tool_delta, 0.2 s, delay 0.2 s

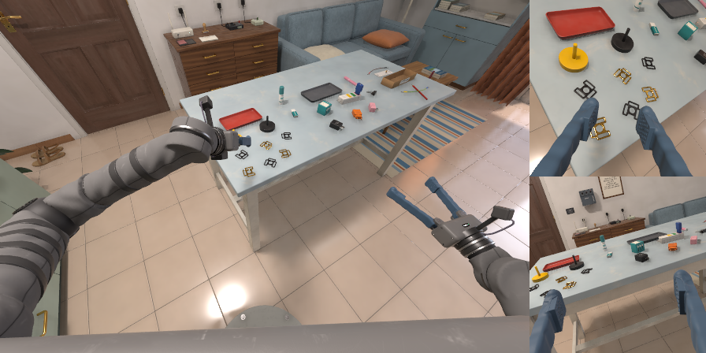R 414 464 339, -30 7 95, 95 6 30, 124. L -83 427 491, 25 64 73, 97 -19 -17, 45. Camera 621, 0 77 63, 100 0 0

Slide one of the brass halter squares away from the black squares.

R500500500500500500500 L444486586530479482500
